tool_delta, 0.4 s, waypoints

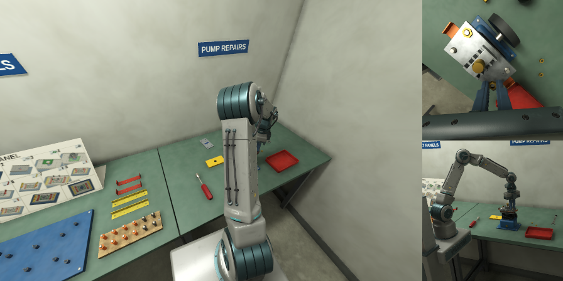R 261 551 572, 1 100 0, 27 0 96, 12. Base. Head -20 41. Camera 727, 0 66 76, 100 0 0

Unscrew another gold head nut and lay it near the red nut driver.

R500500500501501387488
